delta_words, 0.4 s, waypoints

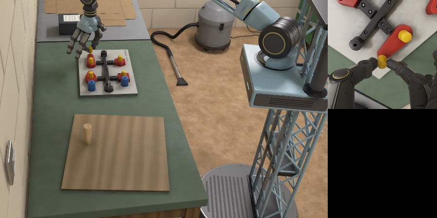R -275 1091 1888, -2 100 2, -65 0 -76, 15, tips 0 -21 175, 30 108 169, 0 17 178, -30 108 169. Base. Camera 2031, 5 61 79, 100 -9 0

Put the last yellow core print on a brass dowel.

R down 10 tipaway 0 close 15t500519492i500489507m500472486r500488507 B500500500
